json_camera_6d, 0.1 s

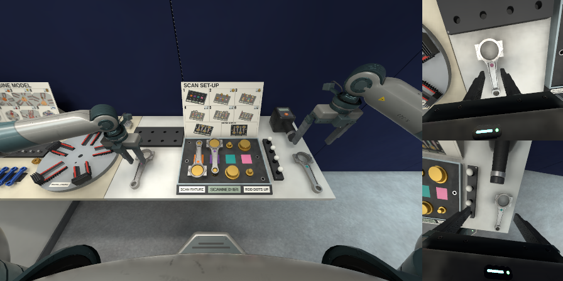R 417 1 582, 0 64 77, 100 0 0, 128. L -341 94 651, 0 64 77, 100 0 0, 46. Base. Head 0 50. Camera 602, 0 -64 -77
{"right": {"position": [0.417, 0.001, 0.582], "rotation": [0.001, -0.766, 0.643, 1.000, 0.002, 0.000], "gripper": 0.128}, "left": {"position": [-0.341, 0.094, 0.651], "rotation": [0.001, -0.766, 0.643, 1.000, 0.001, -0.001], "gripper": 0.046}, "base": [0.000, 0.000, 0.000], "head": [0.001, 0.871]}

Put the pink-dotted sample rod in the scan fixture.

{"right": {"position": [0.417, 0.001, 0.582], "rotation": [0.001, -0.766, 0.643, 1.000, 0.002, 0.001], "gripper": 0.128}, "left": {"position": [-0.341, 0.103, 0.660], "rotation": [0.002, -0.766, 0.643, 1.000, 0.002, 0.000], "gripper": 0.046}, "base": [0.000, 0.000, 0.000], "head": [-0.001, 0.872]}
